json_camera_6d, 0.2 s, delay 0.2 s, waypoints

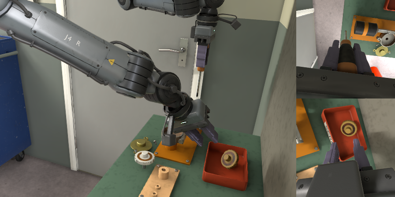R 153 104 672, 60 61 51, 77 -28 -57, 32. L 181 -122 864, -4 91 40, -40 35 -85, 28. Base. Camera 461, 5 -92 -40
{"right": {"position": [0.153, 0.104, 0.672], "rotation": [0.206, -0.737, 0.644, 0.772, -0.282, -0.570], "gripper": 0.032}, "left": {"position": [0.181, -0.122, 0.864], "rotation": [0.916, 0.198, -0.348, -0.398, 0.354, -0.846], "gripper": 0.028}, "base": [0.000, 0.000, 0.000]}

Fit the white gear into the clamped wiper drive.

{"right": {"position": [0.093, 0.101, 0.671], "rotation": [0.299, -0.608, 0.735, 0.881, -0.121, -0.458], "gripper": 0.032}, "left": {"position": [0.181, -0.123, 0.864], "rotation": [0.913, 0.202, -0.354, -0.405, 0.354, -0.843], "gripper": 0.000}, "base": [0.000, 0.000, -0.001]}
